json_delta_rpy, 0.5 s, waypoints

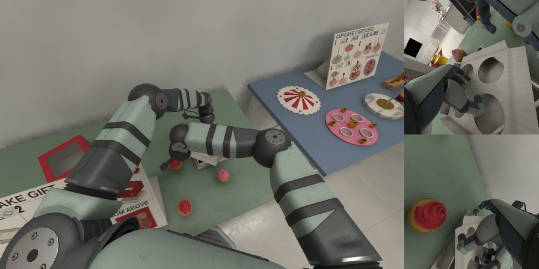R 440 171 58, 16 -21 -97, 81 59 0, 81, tips 13 5 94, 12 73 95, 4 123 91, -14 117 87. L 507 83 30, 1 0 -100, 81 59 1, 26, tips 13 -13 90, 13 -66 90, 5 -37 56, -9 -35 50. Base. Head 14 55. Camera 124 18 657, 56 14 -82, 24 -97 0

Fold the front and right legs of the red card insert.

{"right": {"position": {"x": 5.7, "y": -9.1, "z": -38.8}, "rotation": {"roll": -0.2, "pitch": 0.0, "yaw": 0.6}, "thumb": {"thumb_x": -0.4, "thumb_y": 0.0, "thumb_z": 0.8}, "index": {"index_x": 0.7, "index_y": 0.7, "index_z": 0.5}, "middle": {"middle_x": 0.0, "middle_y": -0.9, "middle_z": 0.5}, "ring": {"ring_x": -0.2, "ring_y": -0.1, "ring_z": 0.3}}, "left": {"position": {"x": -1.3, "y": 0.4, "z": -4.7}, "rotation": {"roll": 0.0, "pitch": 0.2, "yaw": -0.2}, "grip": 0.14, "thumb": {"thumb_x": -1.3, "thumb_y": -3.8, "thumb_z": 0.0}, "index": {"index_x": 0.9, "index_y": 4.2, "index_z": 0.0}, "middle": {"middle_x": 0.0, "middle_y": 0.0, "middle_z": 0.1}, "ring": {"ring_x": 0.0, "ring_y": 0.0, "ring_z": 0.1}}, "base": {"forward": -0.2, "left": 0.0, "turn_left": 0.0}, "head": {"pan": -0.1, "tilt": -0.2}}
